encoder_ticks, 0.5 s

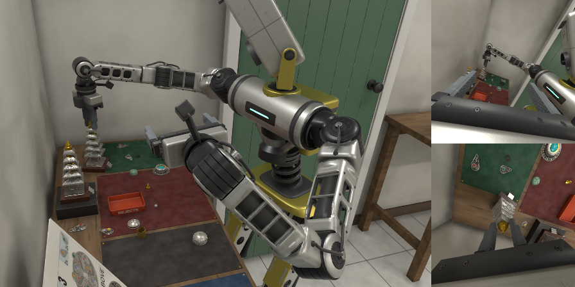R joints 47 76 -33 76 -103 104 159, 394 -558 179, -2 0 -100, -26 97 1, 28. L joints 59 31 -20 92 -50 84 -35, 420 88 441, -25 -97 -7, -96 24 12, 110. Torso joints 422. Base. Camera 763 656 750, -54 -70 -46, -81 59 6
2582,2916,1677,2916,877,3228,3856,28,2714,2401,1822,3100,1483,3005,1647,110,422,0,0,2048

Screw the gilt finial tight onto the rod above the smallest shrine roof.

2594,2921,1663,2921,882,3226,3482,28,2714,2401,1822,3100,1483,3005,1646,110,422,0,0,2048
